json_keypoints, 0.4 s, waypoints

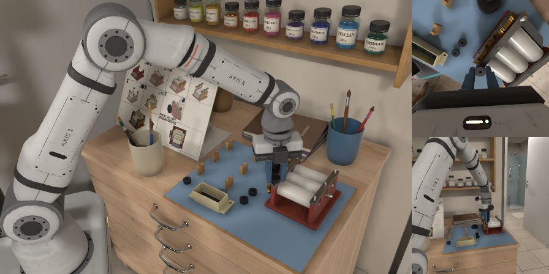R 614 6 117, 0 -1 -100, 97 -23 0, 23. Camera 295 -613 722, 19 80 -57, 96 -27 -7
{"arm": {"points": [614.1, 7.0, 237.2, 593.2, 10.7, 117.1, 635.4, 0.9, 117.3]}}

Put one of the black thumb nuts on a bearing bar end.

{"arm": {"points": [613.4, 8.1, 236.7, 610.0, 16.9, 116.7, 618.5, -1.4, 116.8]}}
